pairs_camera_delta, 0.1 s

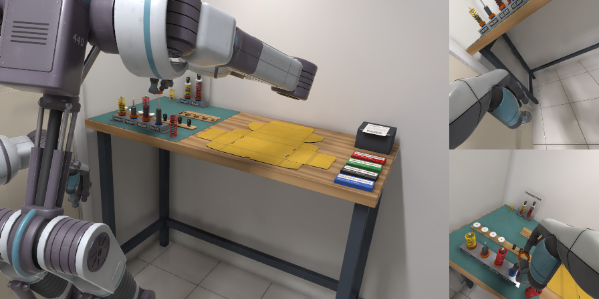R -235 -206 1413, -22 87 44, 38 -35 86, 12, tips 24 34 133, 26 78 135, 9 54 84. L -478 163 1278, -6 93 37, -19 35 -92, 20, tips 22 -38 153, 30 -78 154, 6 -78 154. Base. Camera 1333, 6 -93 -36

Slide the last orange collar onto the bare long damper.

R: position x=+0 y=+0 z=+0 grip=-3 thumb thumb_x=-1 thumb_y=+2 thumb_z=-1 index index_x=+0 index_y=-3 index_z=-1 middle middle_x=+0 middle_y=+0 middle_z=+0 | L: position x=+0 y=+0 z=+0 grip=+1 thumb thumb_x=+0 thumb_y=+0 thumb_z=+0 index index_x=+0 index_y=-1 index_z=+0 middle middle_x=+0 middle_y=+0 middle_z=+0 | base forward=+0 left=+0 turn_left=+0.0
